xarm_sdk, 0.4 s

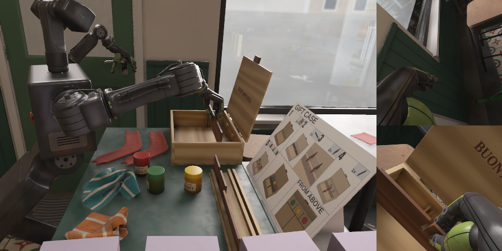R 609 -15 917, 6 -5 -100, 98 -18 6, 0, tips 16 40 124, 22 55 126, 5 53 126, -12 50 121, -27 49 109. L 356 499 1029, 0 0 -100, -100 0 0, 96, tips 15 12 123, 21 -106 124, 4 -106 125, -13 -107 122, -28 -104 102. Base. Camera -16 -988 1347, 43 82 -38, 89 -45 4
right.set_servo_cartesian([608.8, -15.2, 917.1, 176.3, 2.3, 79.3])
right.set_gripper_position(0)
right.move_thumb(15.8, 39.7, 124.2)
right.move_index(21.6, 55.4, 125.6)
right.move_middle(5.1, 52.7, 125.9)
right.move_ring(-11.8, 49.8, 121.4)
right.move_little(-27.4, 48.8, 108.6)
left.set_servo_cartesian([356.0, 499.4, 1028.8, 179.9, -0.1, -90.0])
left.set_gripper_position(850)
left.move_thumb(15.0, 12.0, 123.1)
left.move_index(21.1, -105.6, 124.2)
left.move_middle(4.0, -106.2, 125.3)
left.move_ring(-12.5, -106.9, 121.5)
left.move_little(-28.1, -104.4, 102.2)
base.move(0.0, 0.0, 0.0)

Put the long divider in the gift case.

right.set_servo_cartesian([608.0, -15.4, 913.5, 176.3, 2.4, 79.3])
right.move_thumb(10.3, 74.9, 104.2)
right.move_index(18.9, 30.9, 112.9)
right.move_middle(4.5, 41.3, 119.7)
right.move_ring(-11.0, 43.8, 118.3)
right.move_little(-27.3, 48.6, 108.5)
left.set_servo_cartesian([355.9, 499.4, 1028.8, 179.9, -0.1, -90.0])
base.move(-0.2, -0.2, 0.0)
